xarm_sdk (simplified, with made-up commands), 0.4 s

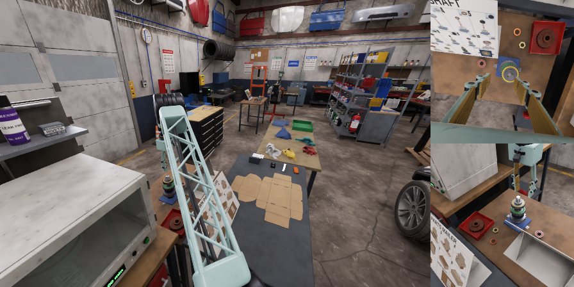R 766 -710 289, 3 -1 -100, 0 100 -1, 72. Camera 16 126 989, 36 -83 -43, -92 -40 0
arm.set_servo_cartesian([765.8, -710.0, 289.2, -179.7, 1.5, -179.9])
arm.set_gripper_position(349)

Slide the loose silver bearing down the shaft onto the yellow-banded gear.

arm.set_servo_cartesian([763.3, -802.5, 245.7, -179.9, 5.2, -179.8])
